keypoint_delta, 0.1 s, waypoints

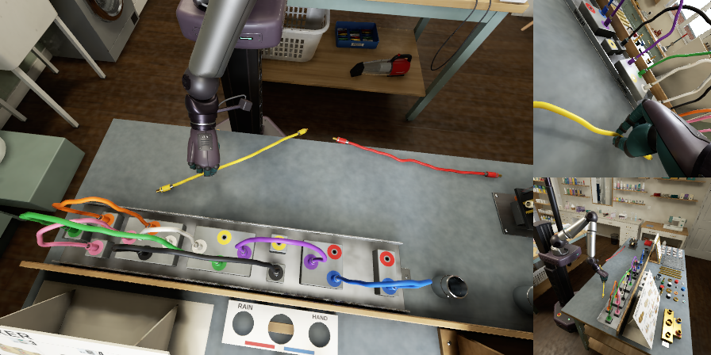R -151 606 299, -21 98 -3, 16 0 -99, 0, tips 16 37 125, 16 54 126, 6 45 63, -10 43 56, -22 42 51. Base. Camera 1506, 1 91 42, 100 -1 0

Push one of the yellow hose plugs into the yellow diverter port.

R501517501498500503500500495t503532486i507467483m500500500r500500500l500500500 B500500500
